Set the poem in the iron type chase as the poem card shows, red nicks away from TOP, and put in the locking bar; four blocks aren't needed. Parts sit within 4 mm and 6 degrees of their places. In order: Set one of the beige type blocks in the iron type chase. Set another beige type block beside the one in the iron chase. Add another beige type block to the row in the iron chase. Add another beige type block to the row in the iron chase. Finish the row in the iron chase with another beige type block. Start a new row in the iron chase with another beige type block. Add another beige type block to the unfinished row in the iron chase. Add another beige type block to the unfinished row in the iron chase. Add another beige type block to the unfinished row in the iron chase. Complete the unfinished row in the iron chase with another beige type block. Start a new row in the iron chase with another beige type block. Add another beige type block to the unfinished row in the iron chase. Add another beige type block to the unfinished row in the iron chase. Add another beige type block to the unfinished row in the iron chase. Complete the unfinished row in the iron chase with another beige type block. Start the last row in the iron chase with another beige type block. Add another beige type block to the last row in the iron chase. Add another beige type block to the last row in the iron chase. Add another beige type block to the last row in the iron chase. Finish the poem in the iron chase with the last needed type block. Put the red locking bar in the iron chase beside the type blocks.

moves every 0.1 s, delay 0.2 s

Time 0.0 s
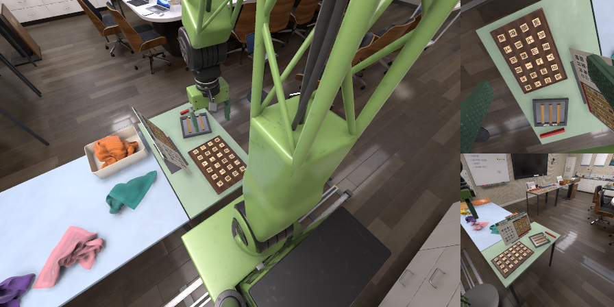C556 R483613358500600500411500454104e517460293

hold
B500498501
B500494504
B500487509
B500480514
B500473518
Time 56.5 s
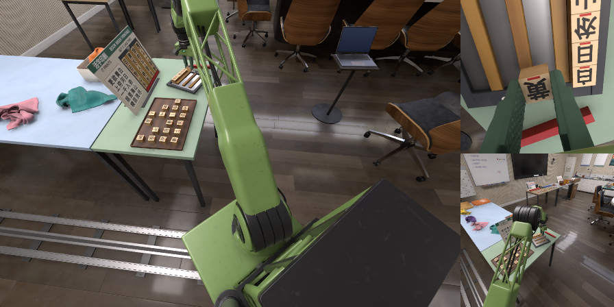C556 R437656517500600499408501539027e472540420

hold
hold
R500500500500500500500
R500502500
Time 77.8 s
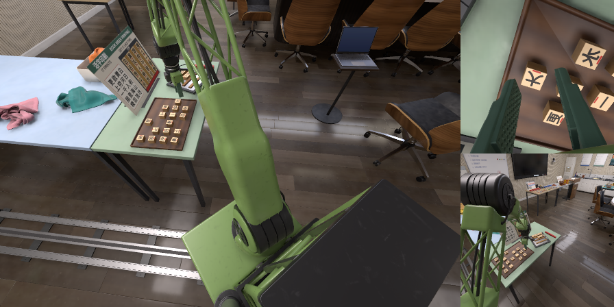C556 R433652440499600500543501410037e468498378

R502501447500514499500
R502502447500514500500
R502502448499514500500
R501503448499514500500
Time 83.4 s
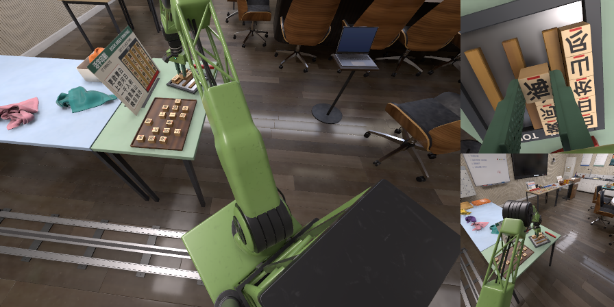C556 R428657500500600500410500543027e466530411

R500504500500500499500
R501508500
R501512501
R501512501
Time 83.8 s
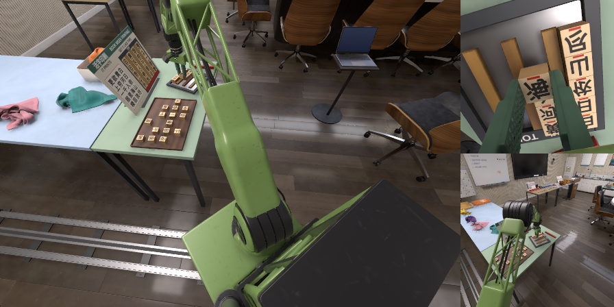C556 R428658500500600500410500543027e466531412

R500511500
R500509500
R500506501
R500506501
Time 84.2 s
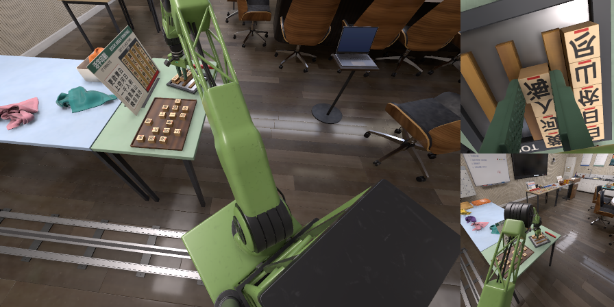C556 R428663500500600500410500543027e465533413

R500503501
R501501501
R501501501
hold
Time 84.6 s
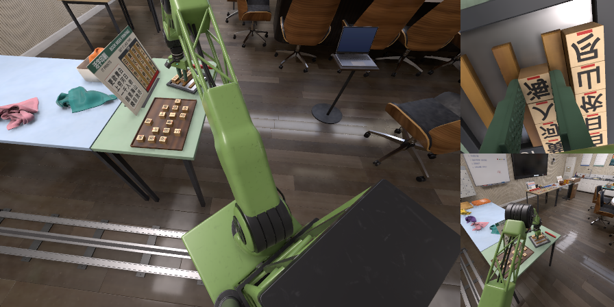C556 R428665500500600500410500543027e465534414

hold
R500501501500500500510
hold
hold
hold
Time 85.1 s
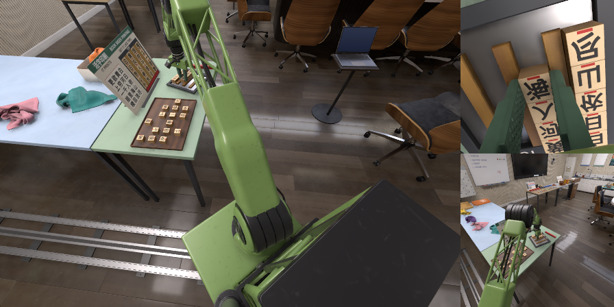C556 R428665500500600500410500543032e465534414

R500493500
R500483500
R499476496500499500500
R497476490500497500500
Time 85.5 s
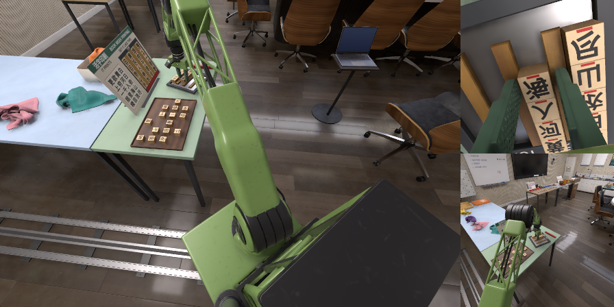C556 R428663500500600500410500543037e466533413

R494480479500496500500
R491487467500496500500
R488494457500496500500
R486497451500496500500
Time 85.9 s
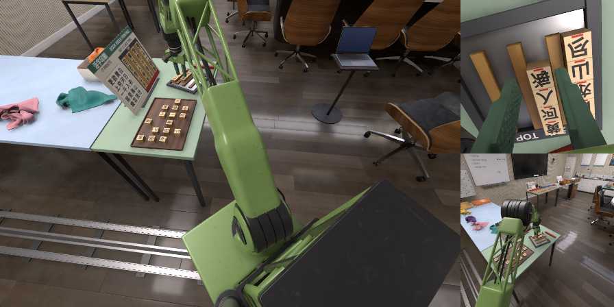C556 R426654494500600500408500539037e465524406

R485497447499495500500
R485498446499495500500
R485498446499496500500
R484498446500496500500
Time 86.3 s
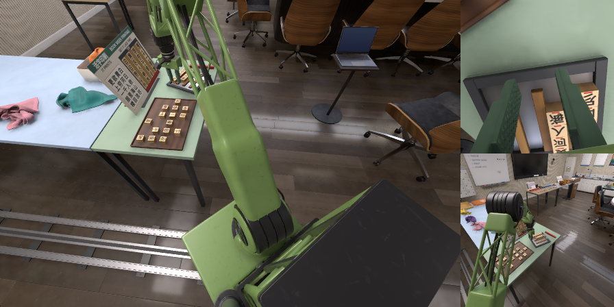C556 R420653473500600500406500533037e461514393

R484499447500495500500
R485499447499495500500
R485500447499496500500
R485500446499496500500
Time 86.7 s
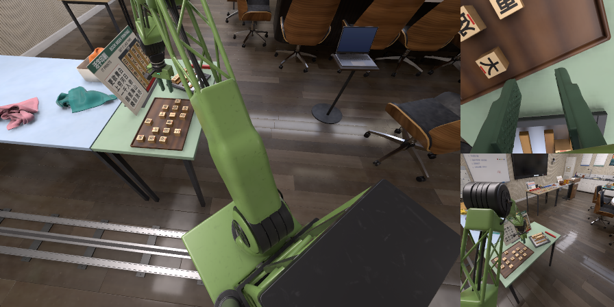C556 R414652450500600501404500527037e457505381

R484501446500495500500
R485501447500495500500
R485502447499496500500
R485502447499496500500
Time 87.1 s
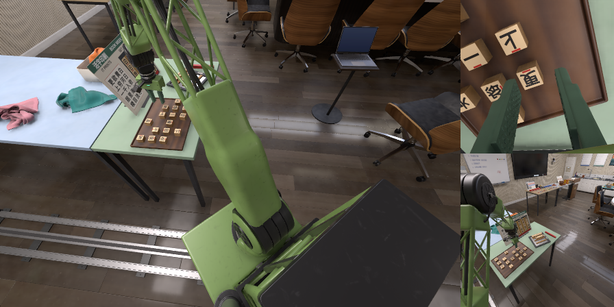C556 R407653427500600501402500520037e452499368

R485502446499496500500
R485503446499495500500
R485503449500495500500
R486504453500496500500
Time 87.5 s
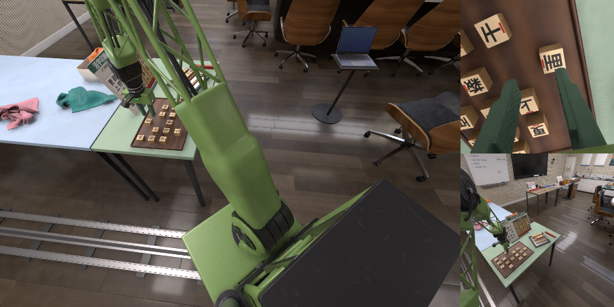C556 R400654402500600500401500513037e446495356

R489506462499496500500
R493508474499495500500
R496507486
R498503494
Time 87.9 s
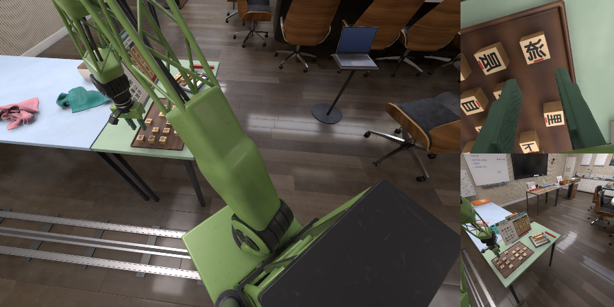C556 R395656385500600500400500506037e441494348

hold
hold
hold
R500509500500499500500
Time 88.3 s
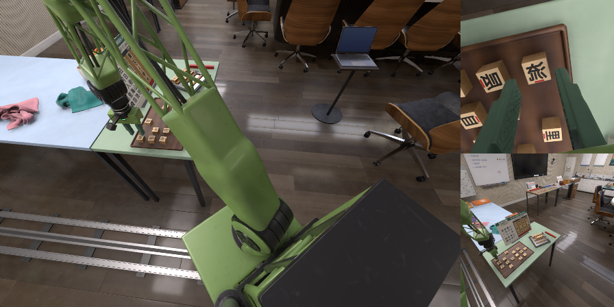C556 R394657384500600500400500506037e440494348

R500517499
R500519500
R501514500
R500510500
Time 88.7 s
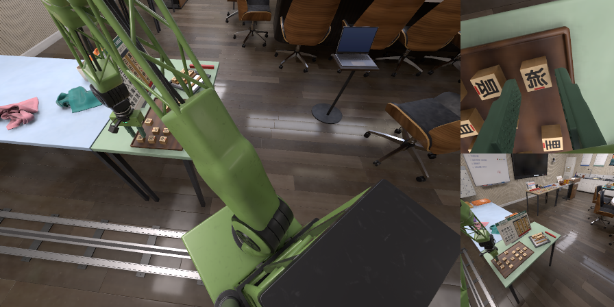C556 R394663384500600500400500505037e437497350

R500508500
hold
R500501500
hold
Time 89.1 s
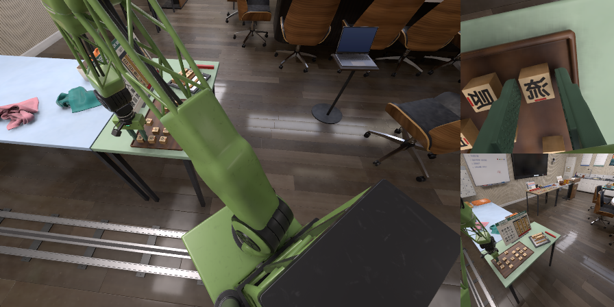C556 R395666384500600500400500505037e435499352

hold
R500500500500500500483
hold
hold
hold
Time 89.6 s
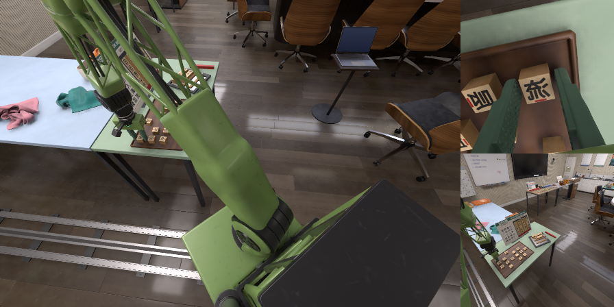C556 R394666384500600500400500505028e435499352

R500498500
R500488500
R500478501500499500504
R502474507500494500500
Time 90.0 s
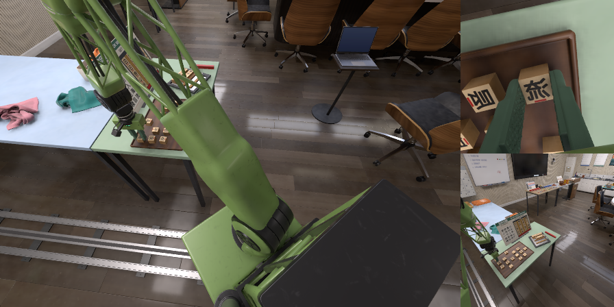C556 R395664384500600500400500505027e436498350

R504477517500487500500
R508484529500477500500
R511492539500470500500
R513497545500467499500
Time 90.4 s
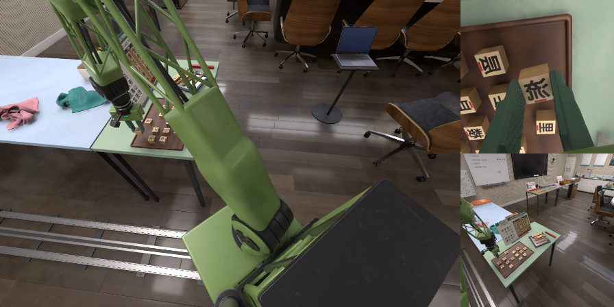C556 R396654391500600500401500485027e443494350

R513497548500466500500
R513498548500466500500
R513499549501466500500
R513499549501466500500
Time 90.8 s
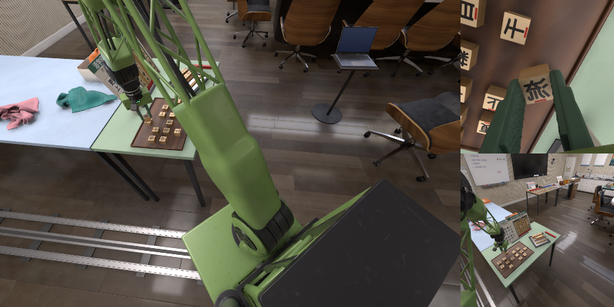C556 R402653410500600499420499440027e448496361

R514498550501466500500
R514499550500465500500
R513500551501465500500
R513501551501465500500
